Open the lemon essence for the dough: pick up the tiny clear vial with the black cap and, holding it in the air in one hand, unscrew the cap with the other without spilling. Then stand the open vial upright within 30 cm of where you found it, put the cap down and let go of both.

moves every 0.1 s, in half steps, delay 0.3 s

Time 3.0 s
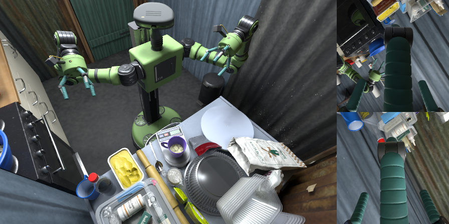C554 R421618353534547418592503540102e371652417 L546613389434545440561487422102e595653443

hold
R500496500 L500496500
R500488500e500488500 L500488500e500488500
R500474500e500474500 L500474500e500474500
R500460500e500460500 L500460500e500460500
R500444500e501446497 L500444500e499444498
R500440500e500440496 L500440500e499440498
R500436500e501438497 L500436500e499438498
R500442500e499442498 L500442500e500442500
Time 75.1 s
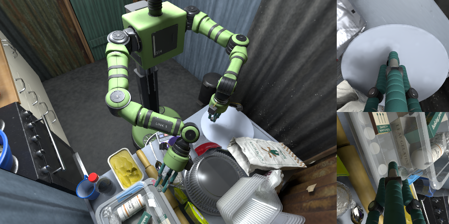C554 R495666284456565437463424447026e456621346 L559676367500600500474500596020e585616432

R488536481 L503528501
R494530490 L503526501
R499524498 L501524502
R500524500 L500522500
R499522498501500502500 L501520497
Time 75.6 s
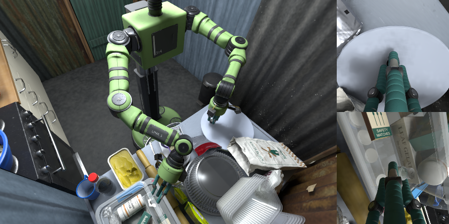C554 R490675276456564437463424447026e456624347 L560682367500600500475500597020e585619432

L500518496
L501512497
hold
hold
hold
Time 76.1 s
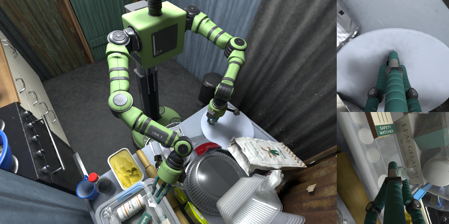C554 R490677276456564437463423448026e457626347 L560686368500600500475500597020e585621432

hold
hold
hold
hold
hold
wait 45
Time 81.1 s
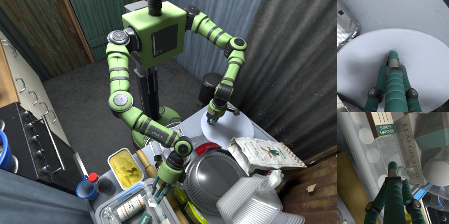C554 R490678276456564437463423448026e457626347 L560686368500600500475500597020e585622432

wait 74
R501502497
hold
hold
R502502499
hold
R502502499500500500510 L502502499500500500514
R502502499500500500508
hold
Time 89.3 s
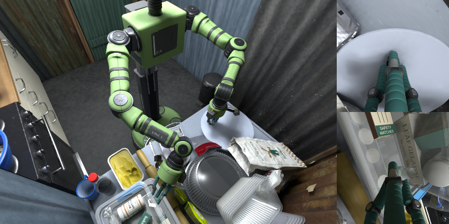C554 R490677276456564437463423447026e457626347 L560686368500600500475500597020e585622432

hold
R506502506 L500498500500500500503
R508496509 L500490500
R513486518 L500476500500500500504
R519472526 L498460501497500499500
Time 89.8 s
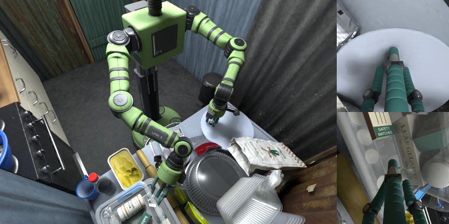C554 R489677275456564437463423448034e457626347 L560686367500600500475500597034e585622432

R524458535500498500514 L496446505493500497503
R528446541 L490432511486500492500
R531438546 L487426517479500489500
R534434552 L486422518475500487500
R534434552 L485430521475500487500
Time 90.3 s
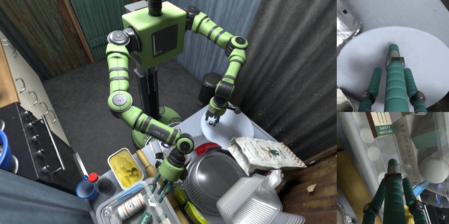C554 R491675278456564437463423447035e456625347 L560683367500600499475501597044e586619433

R530444545 L487442517479500489500
R525458532 L490458514
R514476519 L494474506492500495500
hold
hold
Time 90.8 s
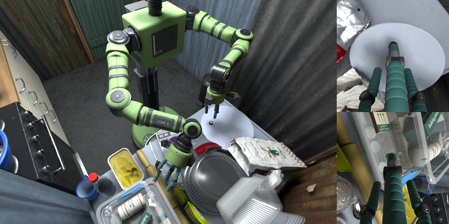C554 R497664286456564437463423447052e457620346 L557669370507599486475515596044e591613438

R500498500
hold
hold
R500500500
hold
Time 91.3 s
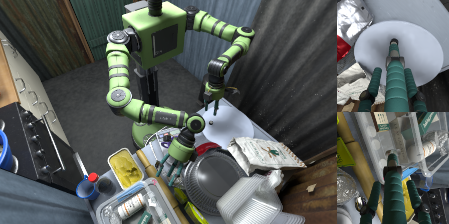C554 R499660290456564437463423447052e458619346 L556665372510598481476521595044e592611439

hold
hold
hold
hold
hold
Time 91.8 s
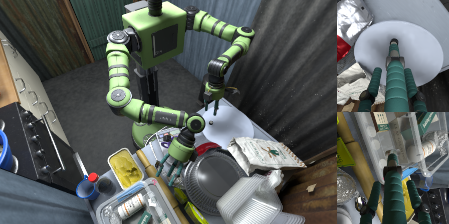C554 R499659290456564437463423447052e458619346 L556665372510598481476521595044e592611439

hold
hold
hold
hold
hold
